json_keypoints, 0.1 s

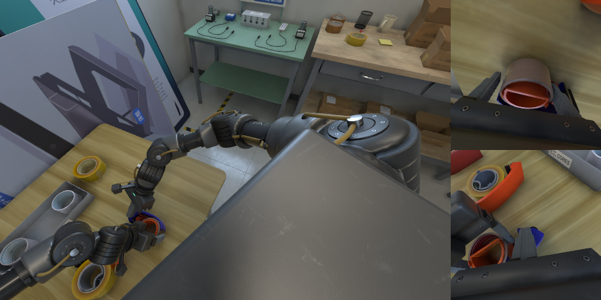R 482 73 74, 2 68 -73, 100 -2 1, 0. L 392 61 33, 15 -30 -94, 89 45 0, 93. Base. Camera 99 -50 758, 42 -39 -82, -69 -73 0
{"right": {"points": [479.5, -8.9, 161.2, 471.7, 73.2, 73.4, 491.7, 72.8, 73.6]}, "left": {"points": [373.4, 97.5, 145.8, 442.5, 86.5, 33.1, 341.5, 35.8, 32.9]}, "base": [0.0, 0.0, 0.000]}

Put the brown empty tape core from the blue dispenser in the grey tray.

{"right": {"points": [480.0, -8.5, 148.8, 471.7, 71.9, 59.6, 492.0, 71.5, 59.6]}, "left": {"points": [375.2, 97.7, 144.7, 444.0, 86.5, 31.9, 343.0, 35.8, 31.9]}, "base": [0.1, 0.0, 0.000]}
